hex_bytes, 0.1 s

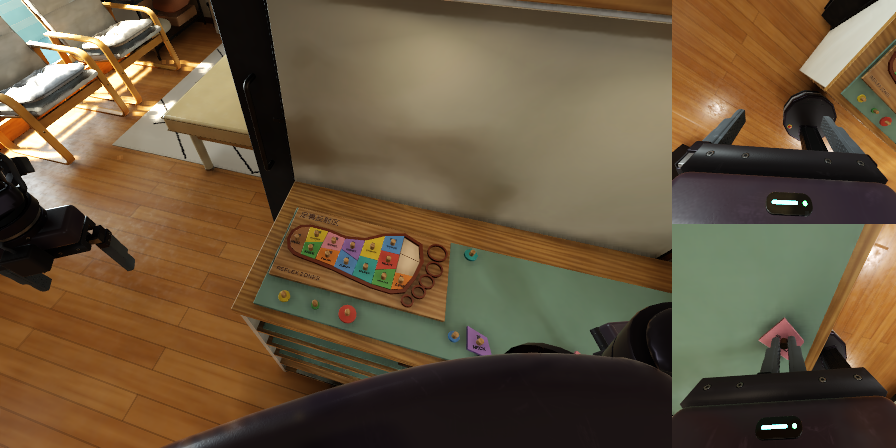R 490 638 111, -1 100 0, 8 1 -100, 11. L -386 421 211, 0 100 0, 96 0 29, 110. Base. Camera 677, 0 81 58, 100 0 0

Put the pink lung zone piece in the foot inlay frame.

7717967887FA8167C6FFF800800800800800800000800800800
